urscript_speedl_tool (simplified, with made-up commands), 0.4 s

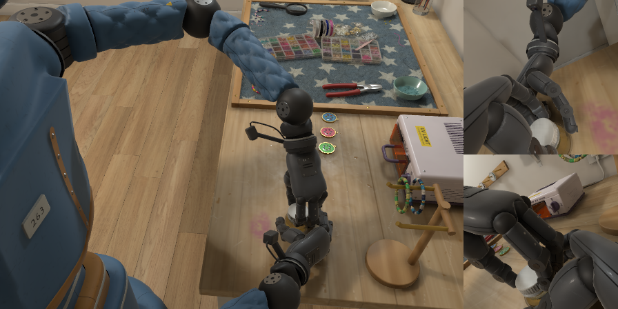R 136 713 511, -20 42 89, 97 0 22, 56, tips 17 11 123, 27 84 125, 6 83 125, -13 40 67. L 133 689 514, 0 100 -1, -28 1 96, 34, tips 16 -20 123, 26 -70 125, 6 -72 124, -14 -43 57. Camera 742, 0 71 70, 100 1 0

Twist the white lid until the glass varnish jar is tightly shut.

right: speedl(in_tool([0.000, 0.000, 0.000, 0.00, 0.00, 0.00]), a=5)
right: rq_move(138)
right: set_thumb([0.000, 0.011, 0.000])
right: set_index([-0.001, -0.013, 0.000])
right: set_middle([0.000, -0.008, -0.001])
right: set_ring([0.000, 0.000, 0.000])
left: speedl(in_tool([0.000, 0.000, 0.000, 0.00, 0.00, 0.00]), a=5)
left: rq_move(202)
left: set_thumb([0.000, 0.000, 0.000])
left: set_index([0.000, 0.000, 0.000])
left: set_middle([0.000, 0.000, 0.000])
left: set_ring([0.000, 0.000, 0.000])
